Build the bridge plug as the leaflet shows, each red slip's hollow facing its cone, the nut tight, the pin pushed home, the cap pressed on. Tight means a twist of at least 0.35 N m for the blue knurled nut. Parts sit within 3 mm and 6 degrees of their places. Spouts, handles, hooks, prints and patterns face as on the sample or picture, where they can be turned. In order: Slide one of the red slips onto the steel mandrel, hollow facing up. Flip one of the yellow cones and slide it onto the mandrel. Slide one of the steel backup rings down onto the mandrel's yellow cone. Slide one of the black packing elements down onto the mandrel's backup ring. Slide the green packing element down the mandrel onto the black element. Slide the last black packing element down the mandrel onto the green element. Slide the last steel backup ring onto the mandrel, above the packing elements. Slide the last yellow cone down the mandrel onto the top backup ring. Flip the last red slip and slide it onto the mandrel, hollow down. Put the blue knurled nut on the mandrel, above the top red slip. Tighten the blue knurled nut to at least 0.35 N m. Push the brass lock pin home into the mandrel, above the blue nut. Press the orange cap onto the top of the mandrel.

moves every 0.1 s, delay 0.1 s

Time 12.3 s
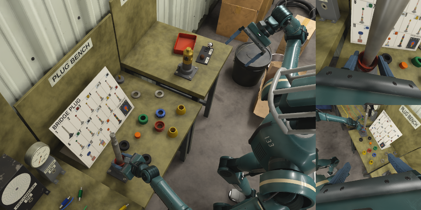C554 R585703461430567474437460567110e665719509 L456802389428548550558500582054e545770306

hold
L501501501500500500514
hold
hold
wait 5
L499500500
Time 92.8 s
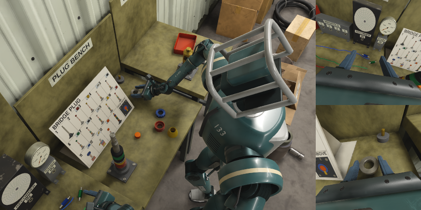C554 R467811504416546528532500595054e565734508 L432756326418547533537499593069e536732262

R502453485501489499500
R502452479501485499500
R502452476501482499500
R503452476501481498500
R503451475501482498500
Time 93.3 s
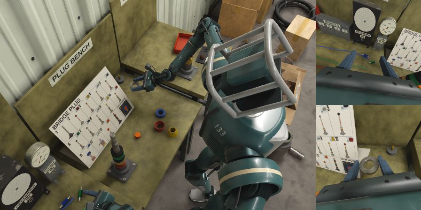C554 R468786493413548505505498600054e563706515 L432756326418547533537499593069e536732262

R502452474501482499500
R502453472501481499500
R502456470501481499500
R501458468500482499500
R501461465500482499500
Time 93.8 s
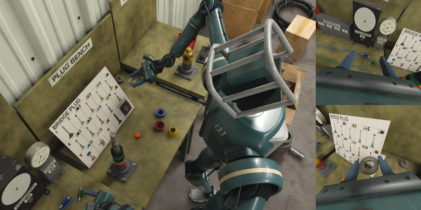C554 R470763477417551477471496596054e563681512 L432756326418547533537499593069e536732262

R500463462500481499500
R499466459500481499500
R498469456499481499500
R497472452499481499500
R497475447499481499500
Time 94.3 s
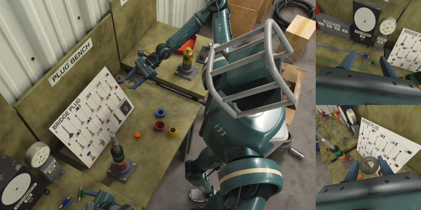C554 R469745456430553451441497581054e570687514 L432756326418547533537499593069e536732262

R497479446499482499500
R497481445498482500500
R496482445498484500500
R496483445498485500500
R496485445498486501500
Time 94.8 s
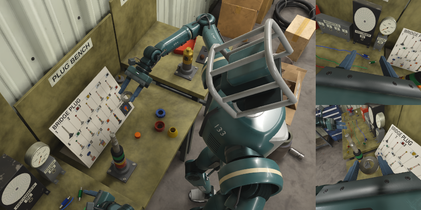C554 R468736428449552432420499559054e554714513 L432756326418547533537499593069e536732262

R496488445497487502500
R496491450496490501500
R497493456497492501500
R499496470498495501500
R500498483498497501500
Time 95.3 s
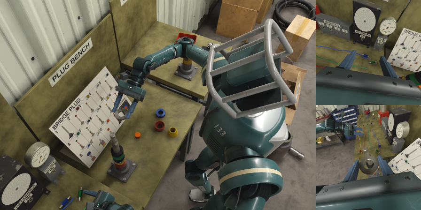C554 R466731404460548422411499545054e534731500 L432756326418547533537499593069e536732262

R500499492
R500500496
hold
hold
R500499500
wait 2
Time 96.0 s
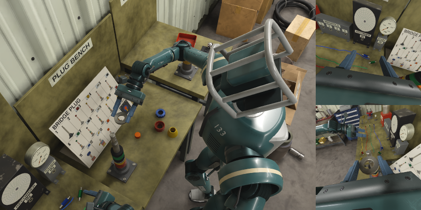C554 R466731402461547421410500544054e533733499 L432756326418547533537499593069e536732262

hold
R498500495
R495500489
R489499479
R485499471
R485501469501500500500
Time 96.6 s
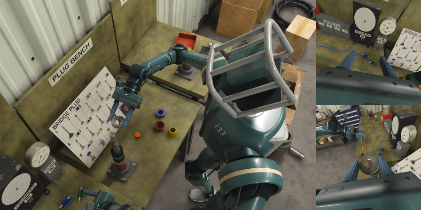C554 R461731394461547421410500544054e525735492 L432756326418547533537499593069e536732262

R487504474
R492511484
R497518493
R500524498
R500526500
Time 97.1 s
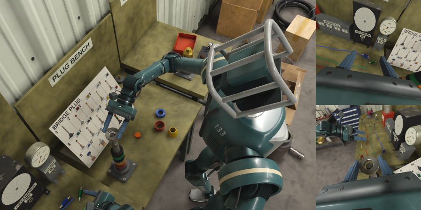C554 R457738386461547421410500544054e521740486 L432756326418547533537499593069e536732262

R500527500
R500527501
R501529501
R501532500
R501535500
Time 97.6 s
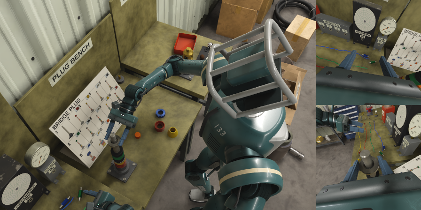C554 R457753386461547421410500544054e526745486 L432756326418547533537499593069e536732262

R501534500
R501527500
R501518500
R501513500
R501510500
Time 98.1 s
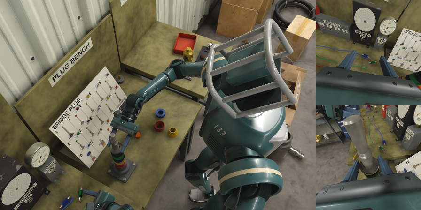C554 R457766386461547421410500545054e530749485 L432756326418547533537499593069e536732262

R501506500
hold
hold
R501500500500500500515
hold
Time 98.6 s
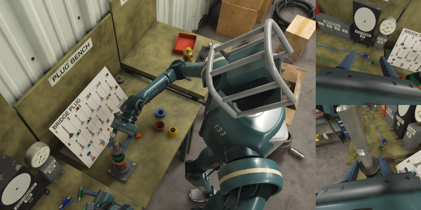C554 R457768386461547421410499544058e530750484 L432756326418547533537499593069e536732262

hold
hold
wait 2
R502499505
R506498512
R511497524
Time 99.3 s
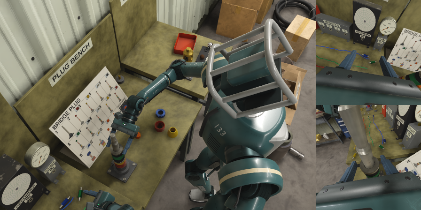C554 R458768388461547421410499544069e532749487 L432756326418547533537499593069e536732262

R517496533499500499503
R524500537496500499500
R530506536493501499500
R534512532490502499500
R536515528488502499500
